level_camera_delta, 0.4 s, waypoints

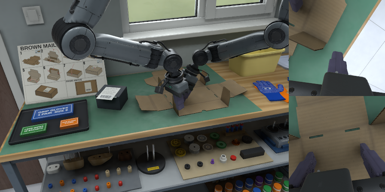R 134 556 979, -49 87 -12, -24 0 97, 94. L 118 503 795, 19 98 6, 52 -5 -85, 0. Base. Camera 1376, -3 49 87, 100 6 0

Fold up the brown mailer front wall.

R500507500500500500500 L495529514507536501501 B500500500
